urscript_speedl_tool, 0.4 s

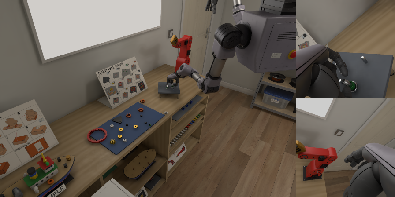R 462 247 1570, 0 100 0, -18 0 98, 96, tips 15 -12 123, 26 105 124, 5 106 125, -16 106 122, -40 102 103. L 205 808 1453, -5 100 5, 73 7 -68, 10, tips 15 -29 108, 22 -64 110, 5 -43 72, -11 -40 64, -27 -38 58. Base. Camera 891, 0 54 84, 100 0 0

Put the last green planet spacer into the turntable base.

speedl(in_tool([0.000, 0.000, 0.000, 0.00, 0.00, 0.00]), a=5) # right
rq_move(0) # right
set_thumb([0.000, 0.000, 0.000]) # right
set_index([0.000, 0.000, 0.000]) # right
set_middle([0.000, 0.000, 0.000]) # right
set_ring([0.000, 0.000, 0.000]) # right
set_little([0.000, 0.000, 0.000]) # right
speedl(in_tool([-0.089, 0.026, -0.077, -0.02, -0.01, -0.22]), a=5) # left
rq_move(229) # left
set_thumb([0.000, 0.000, 0.000]) # left
set_index([0.000, 0.000, 0.000]) # left
set_middle([0.000, 0.000, 0.000]) # left
set_ring([0.000, 0.000, 0.002]) # left
set_little([0.000, 0.000, 0.000]) # left
set_base([0.000, 0.000, 0.000])
